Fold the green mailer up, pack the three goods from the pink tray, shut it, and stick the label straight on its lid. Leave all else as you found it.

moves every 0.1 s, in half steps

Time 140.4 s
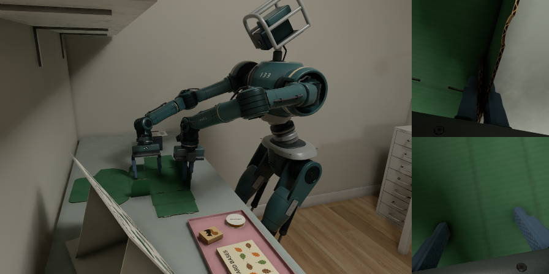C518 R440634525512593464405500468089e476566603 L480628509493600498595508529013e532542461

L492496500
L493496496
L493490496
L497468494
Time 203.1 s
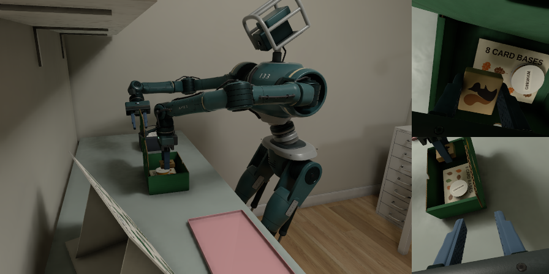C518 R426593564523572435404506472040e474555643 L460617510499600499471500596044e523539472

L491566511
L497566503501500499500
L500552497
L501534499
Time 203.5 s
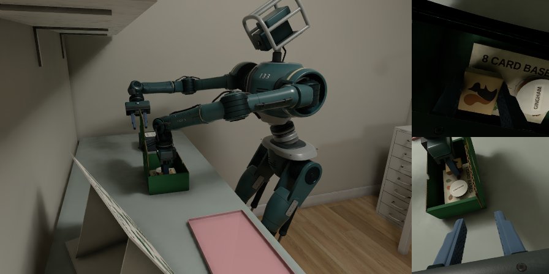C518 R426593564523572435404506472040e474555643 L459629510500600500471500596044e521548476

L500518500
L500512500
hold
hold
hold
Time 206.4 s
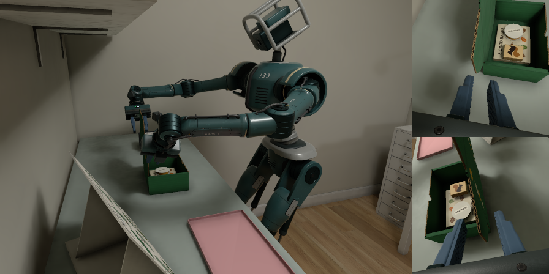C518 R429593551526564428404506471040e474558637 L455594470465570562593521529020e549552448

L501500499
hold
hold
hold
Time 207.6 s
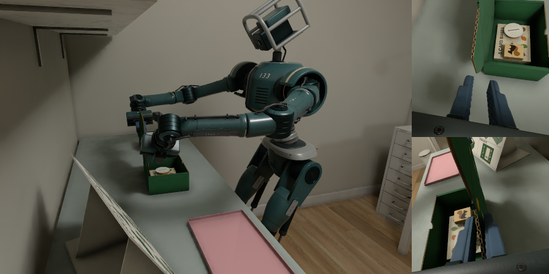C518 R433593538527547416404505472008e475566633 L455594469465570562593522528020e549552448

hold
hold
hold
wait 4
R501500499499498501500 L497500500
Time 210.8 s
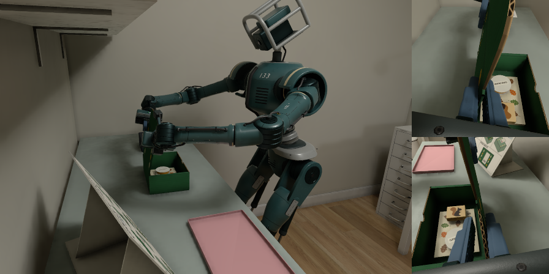C518 R440593540515546412407478472020e479568645 L450592502465546582594522527007e544561453

R500500500
hold
hold
R493500521508502503500e497478514
R483500556524506507500
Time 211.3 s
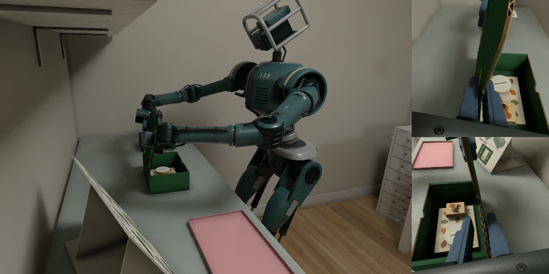C518 R438594543513550414407477472020e479567647 L450592502465546582594522528007e544561453

R472498586532508510500
R465498604535508510500
R453496589530506507500
R435488545517504503500
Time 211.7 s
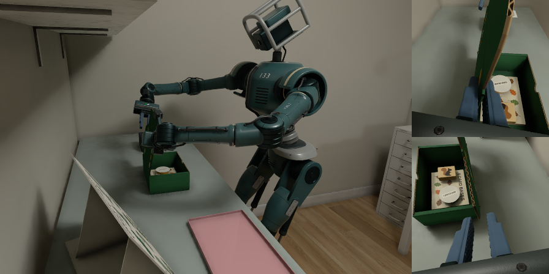C518 R429593562505569428407477472020e480558655 L450592502465546582594522528007e544561453

R446490494507496501508
R485494453503488500500e475494443
R523502446500484500534e483498460
R547508468497484500500e500504497
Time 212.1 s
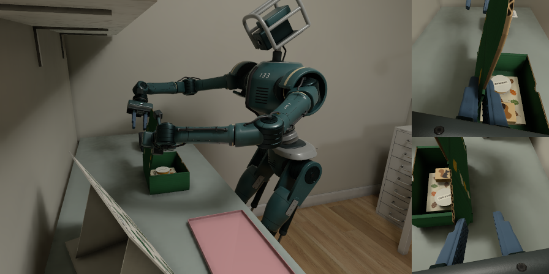C518 R428592555511570429409478464040e476556645 L450592502465546582594522528007e544561453

R555512482489492497500
R555510474477502491500
R546508458469508488500
R529504444465508487500 L499498501501498501500
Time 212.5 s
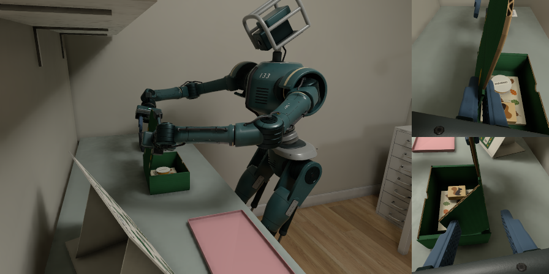C518 R438594548514555418407478469056e479562650 L450592502465546581594522528007e544561453

R513498439472504491460
R503494441484502496460
R508490451493500499460
R514488466499500501460
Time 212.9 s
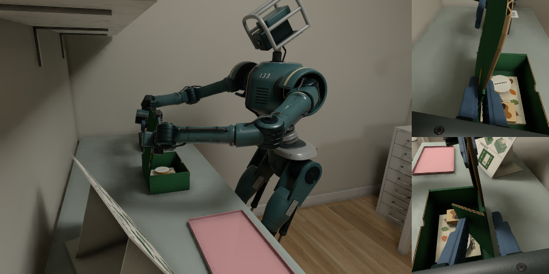C518 R441593536515546412407478472029e479568644 L450592501464546581593522528007e544561453

R516490482500500500467e496490499
L500502503
R504500499
hold
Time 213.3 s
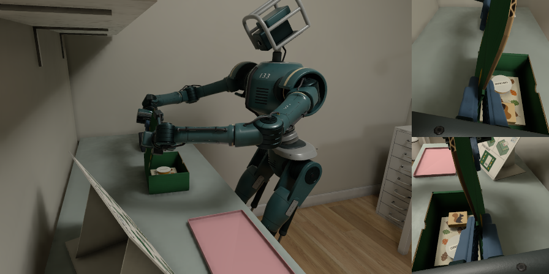C518 R442592535516546413407478472007e478567644 L450592502466546582594522526008e544562453

hold
hold
R508502500497502511500 L504506501498496510522
R517506503494502520500 L513512502496496518500
R521506504493502524500 L517512500494496523500
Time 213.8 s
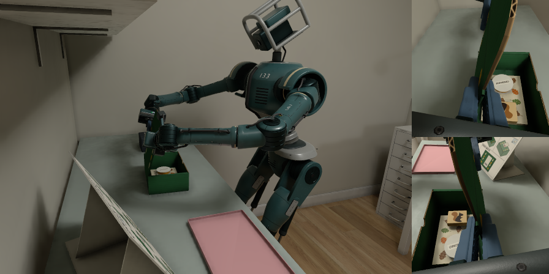C518 R444592536513545412408471472007e479568646 L452593502463545581592529526008e547563452

R520506506491502523500 L520512497494496523500
R517506506491502523500 L520510492494494523500
R513506507493502521500 L524508485493494521539
R511508506494500520500 L530504468486492514500
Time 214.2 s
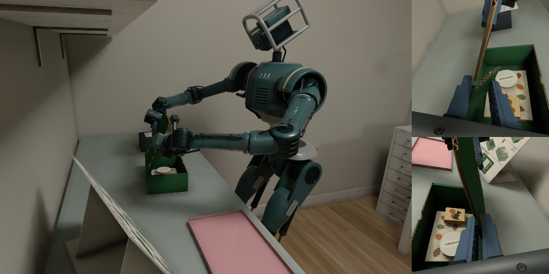C518 R448594537504542409414455475007e482569652 L456595501454542578585546525029e556566447

R513508504496500516500 L536500448477488508500e558472465
R511508503496500513500 L539498437473486507500e561462465
R508508503496498513500 L537494438476486501533e557464472
R508508503498498513500 L529484455485486481500e527456482
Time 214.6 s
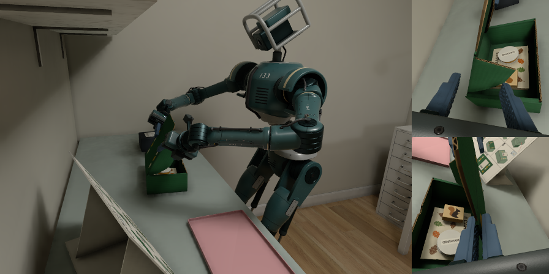C518 R450595537501540408420445476007e484571654 L465594488445553565581554525059e569559440

R508506503498496513500 L521474473490486459500
R507508504500496511500 L516460482492486449500
R506506503501496510500 L514450486492484449500
R506508503503494511500 L509452494489486452500
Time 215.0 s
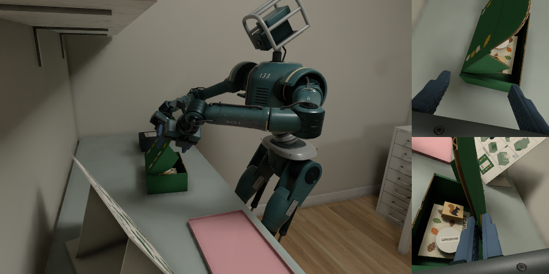C518 R452597538500539408425439475007e485572656 L468586483460573555591526532080e565548440

R508508503501494513500 L501458507482490456500
R506506503501496513500 L487464538471496462500e418440539
R506506503503496511500 L474470570459502467500e398432561
R506506503503496511500 L467476592455506471500e383436587
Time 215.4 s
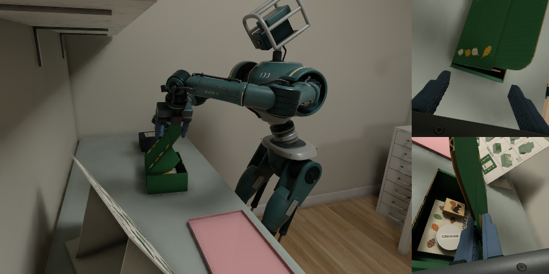C518 R454598538500539408431433472007e486572656 L466577491482592536594506532080e547535448

R503508503501496510500 L465484596456506473500e386446606
R501504501501496507500 L467498586465504481500e411460601
L470514575473502490500
L473530566477500494500
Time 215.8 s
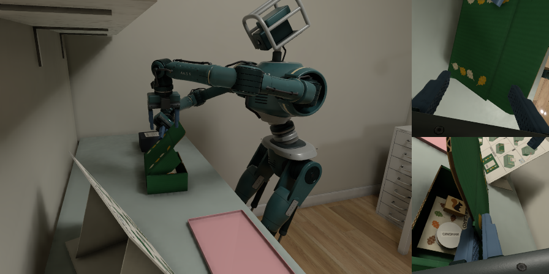C518 R454599538500540408435430470007e487573656 L459577510498599510596499529080e527526470

L475536558480500494500
L484526535489500497500
hold
hold
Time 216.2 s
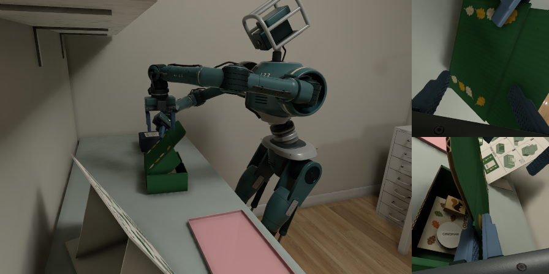C518 R454599538500540408435430470007e487573656 L455582518500600500596500529080e520527480

hold
L501500501
L503502503
L513508504
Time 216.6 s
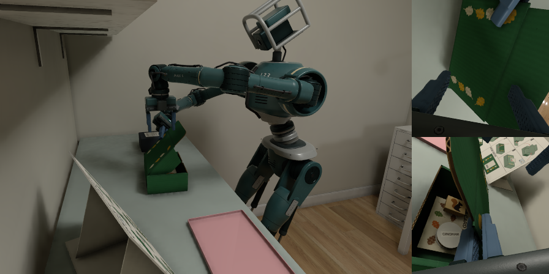C518 R454599538500540408435430470007e487573656 L456582519500600500596500529080e520528480

R500500500500500503500 L523516506
L528522506
R501502501500500506500 L528524509
R499502501499502507500 L527530507
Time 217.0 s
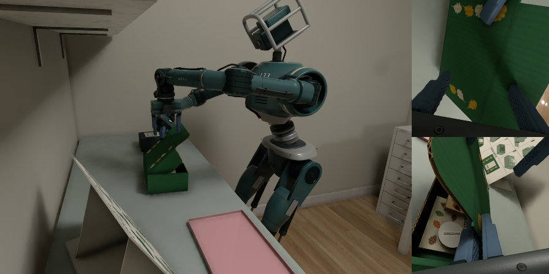C518 R455599538500539408437429470007e487573657 L461586520500600501596500529079e522529476

R497500503497502506500 L524534507499502499500
R497500503499502504500 L520538506e504506493
R497500503500504503500 L516542504e503508494
R497498503497504503500 L508542500e499520496
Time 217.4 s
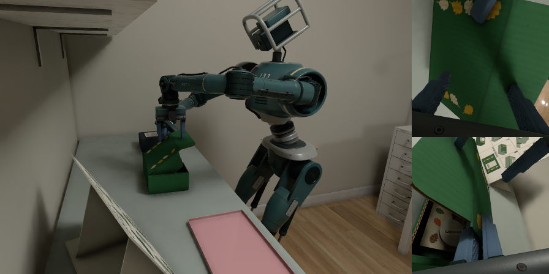C518 R456601539498539408441425470007e488574657 L464593521500600500596500529079e523531474

R497496503496502504500 L501546499e497522500
R499496501494502506500e503500506 L493550496
R501496501494502508500 L487552493
R504498501494502511500 L477548488
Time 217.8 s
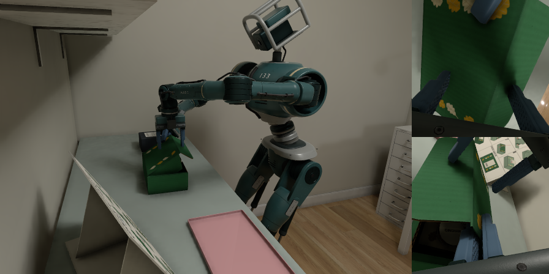C518 R456602539494537407446421472007e488574659 L464601521501600501596499529080e522535475

R507504504494500511500 L475544488
R510508504493498515500 L480540491
R514514503491498523500 L492536497
R516520502491500528500 L499534499
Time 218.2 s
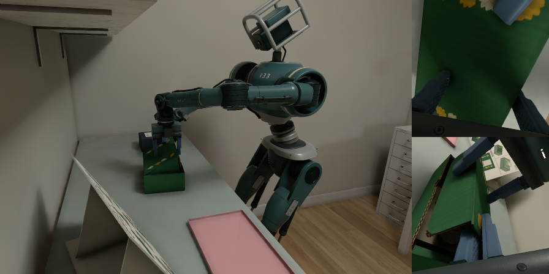C518 R457605540489531406457413476007e492578660 L460609520501600501596499528081e520540477

R516524502491498528500 L504534499
R511514500 L503528497500498500500
R506502497499498507500
hold
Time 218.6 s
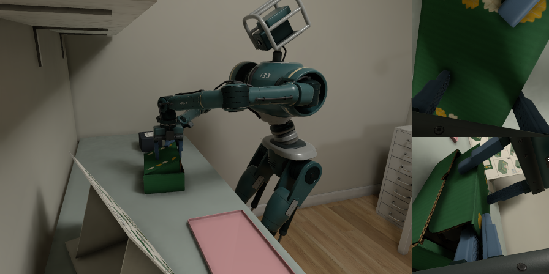C518 R459609540485526405468407480007e497584661 L461611521498600500596502528080e521541476

hold
R499502499500500500500
hold
hold
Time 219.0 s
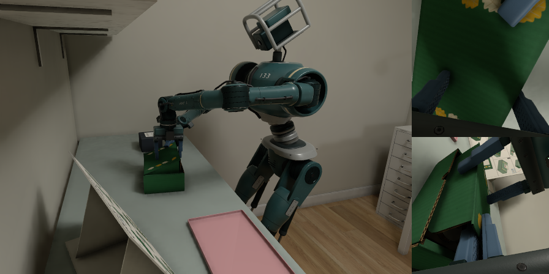C518 R459609540485526405468407480007e497584661 L461611521498600499596502528081e521541476

R500500500
R499502499
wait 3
R499500499500500500519
L503510497
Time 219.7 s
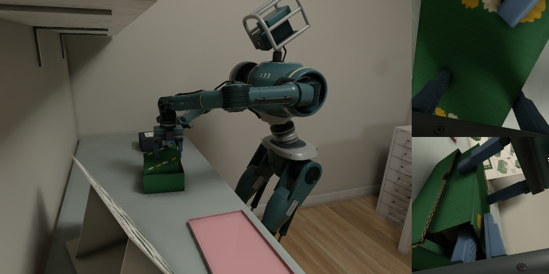C518 R459609540485525404468407480016e497584661 L461611521498600499596502528081e521541476

L507508499
L510504499
R500500503 L511502500
R506492511500498500500 L510500502
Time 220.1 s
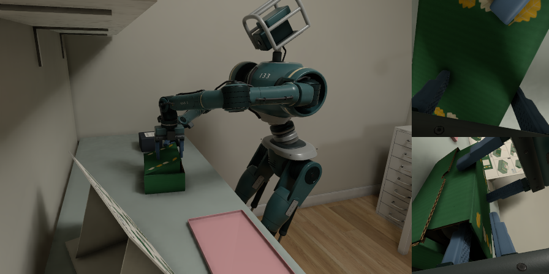C518 R459609541485526404468407480026e497584661 L463611521499600500596501528081e521541475

R510484524 L508502500
R511478543 L506502500
R509476558 L504502499
R509478567
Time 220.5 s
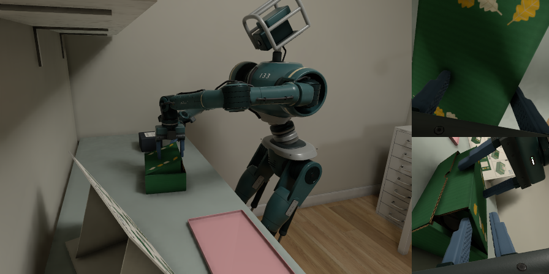C518 R461604551486526404468407480026e501581669 L463611521499600500596501529080e522540475

R509484572500500500504 L503504500500500497524
R508488579503508500500e543456558 L510508502
R505492582506516497500e540438561 L514510503
R501496575504516496500e538442550 L513514502
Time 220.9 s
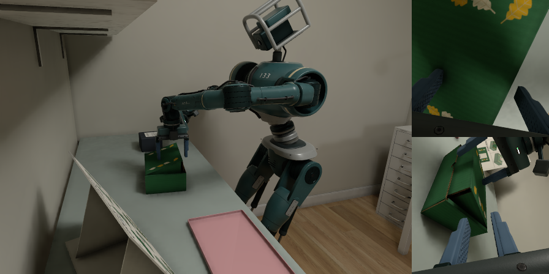C518 R463601569479528406465408480030e511571682 L466611522500600500596500529103e522540474

R499500565503514497500e538456539 L510514502
R498498561503512497500e536460531 L510514502
R501498558503512497500e537462529 L511514503
R500500554503510497500 L507514501
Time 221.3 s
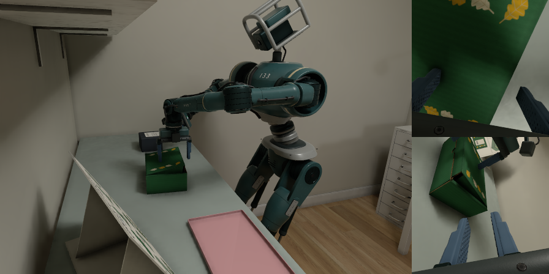C518 R463601582471531409462409482030e519562689 L467614522500600500596500529104e522541473

R498500549503508497500 L504514501
R498498549501508499500 L501514501
R498498549501510499500e549502513 L501514501
R494498559501512499500e562514512 L501516501
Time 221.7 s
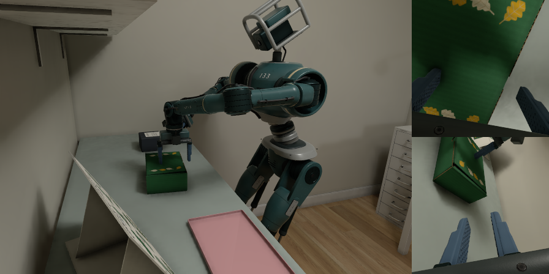C518 R462600592466532412459410483030e528559693 L468616522500600500596500529104e523543473

R489498586503516497500e588528509 L501520501
R482500610506518497500e602544501 L501512501
R475504614506514497500e585558487 L503486500
R468512607503508497500e557568475 L500462497500500497460
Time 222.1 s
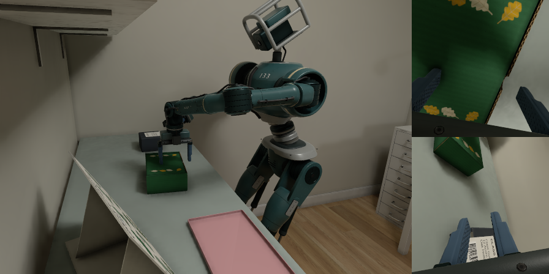C518 R458601615457536417456412484030e548567693 L468615522500600500596500529104e523543473

R462522601e524568471 L494450489501500499460
R465524587499502499500 L490454470501500499460
R480516545 L479464439500500500460
R493504510 L470470409500500500460
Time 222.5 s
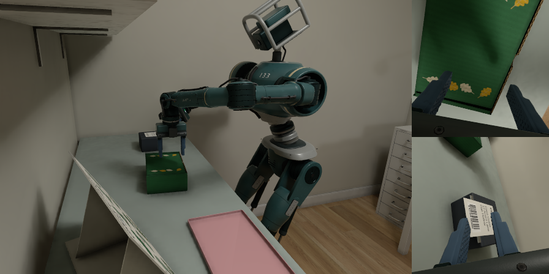C518 R452604630456536417455412485030e550577689 L464606512500600500596500529071e525538470

L463478379501500499460
L463486379500500500460e516494479
R500500500 L478494429500500500460e506498492
L492498480500500500460e500500500
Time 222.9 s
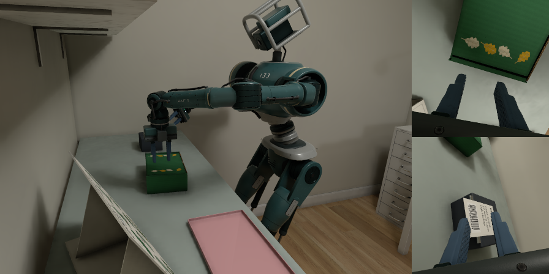C518 R452604630456536418455412485030e550577689 L458603492501600501596499529035e528538465

hold
L500500503499500501500
hold
hold
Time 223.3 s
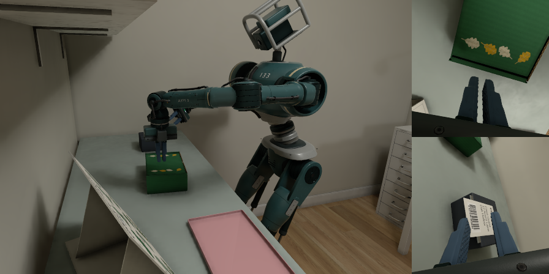C518 R452604630456536418455412485030e550577689 L458603493500600500596500529008e528537466

R500530494
R499558490
R494552486
R490530484
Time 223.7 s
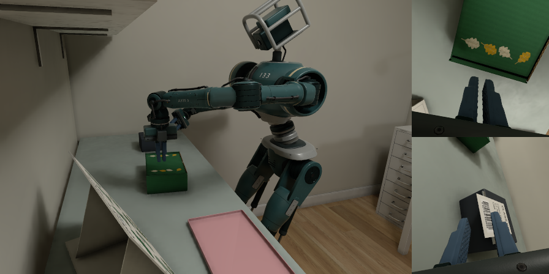C518 R451614627456536417455412486030e549582686 L458603493500600500596500529008e528537466

R479516481e475504500
R470510479e465500501
R470506481
R477504488500500500470
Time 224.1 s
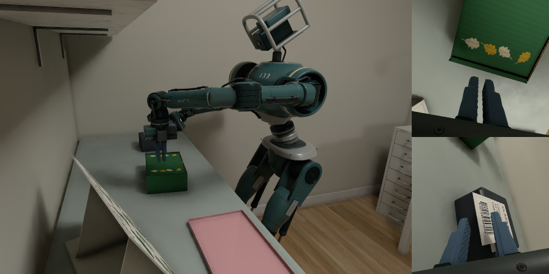C518 R445616623456536418455412485030e542583686 L458603493500600500596500529008e528538466

R489500494
R497498497
R499494499
R500494500
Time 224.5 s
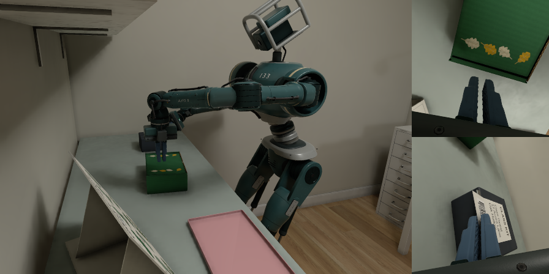C518 R444614622456536417456412485003e541583685 L458603493500600500596500529008e528538466

R500496500
hold
R504508501
R504508501
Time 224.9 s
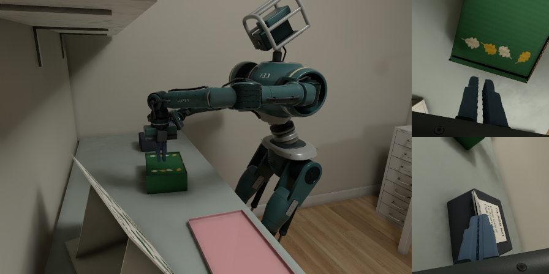C518 R444613622456535417457411486000e541583685 L458603493500600500596500529008e528538465

R503498500
R500486500 L500500500
R499470499
R496458499e493472515
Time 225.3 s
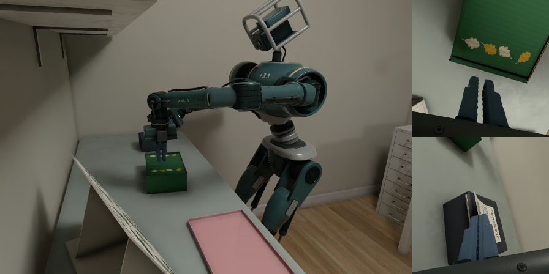C518 R444609622456536418455412485000e540581687 L458603493500600500596500529008e528538465

R496452499e493468515
R496446499e494470514
R499438499e498472513
R500436500e500476511
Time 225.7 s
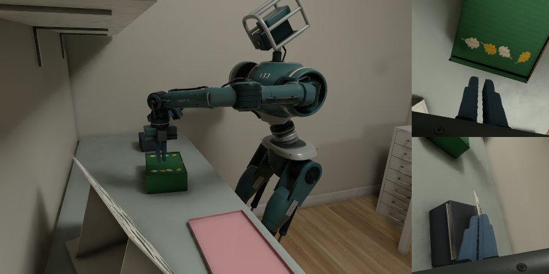C518 R443596622456536418455412485000e539574690 L458603493500600500596500529008e528538465

R500460500e501486507
R500488500e500496503
hold
hold
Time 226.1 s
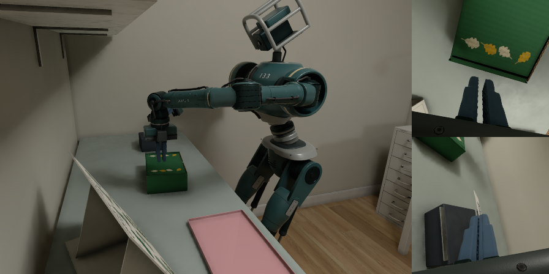C518 R443593622456536418455412485000e539572691 L458603493500600500596500529008e528538465

R512496452500502500500
R523494404500506500500e484470510
R526492387499506501500e463444514
R525494394499506501500
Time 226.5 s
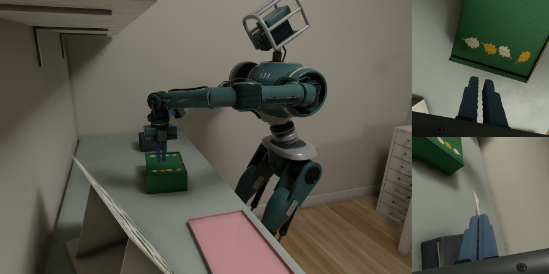C518 R448592603453536420455412487000e534565693 L459603493500600500596500529008e528538465

R518496427
R510498459
R504500479e477480497
R504500482e482480498
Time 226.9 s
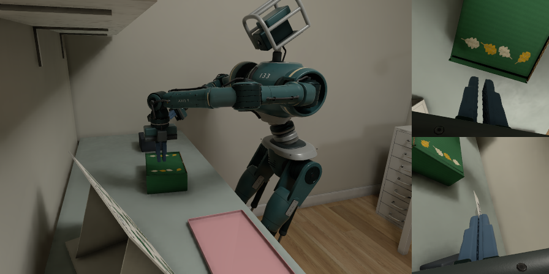C518 R450592594452536420454412488000e525554693 L458603493500600500596500529008e528538465

R504498482500502500500e477472497
R504500482e476472496
R506498480e477478494
R507498479499498499500e483490494
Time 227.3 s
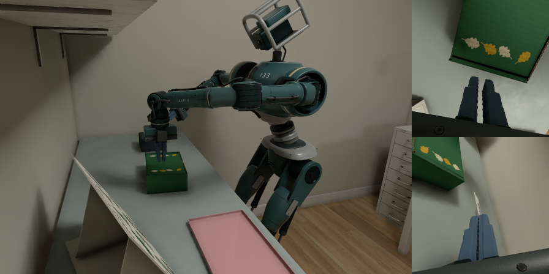C518 R451592590451536421454412488000e520549692 L458603493500600500596500529008e528537465

R509500477e489506494
R504498479500502500500e494518497
R502498482
R503502477500502500500
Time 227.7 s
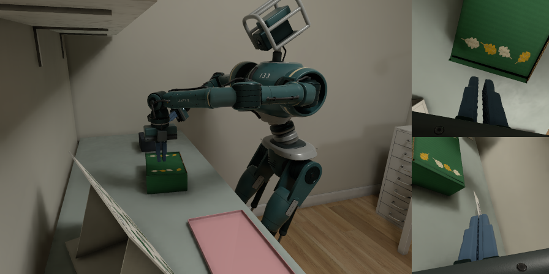C518 R452592586450537421454412488000e518552691 L459603493500600500596500529008e528538465

R509500458500504500500
R515500438
R516500425500504500500
R518500410500504500500e487640415
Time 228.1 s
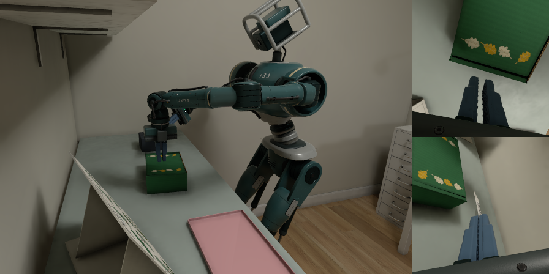C518 R455592572448536423454412489000e518575683 L458603493500600500596500529008e528538465

R519500394499504499500
R519504380
R518506373
R517506380
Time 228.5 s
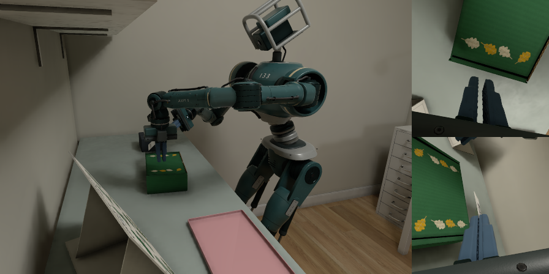C518 R459592545447536423454412490000e512601656 L458603493500600500596500529008e528538465

R515510395
R515518421e504534415
R510524448e513524445
R506518475
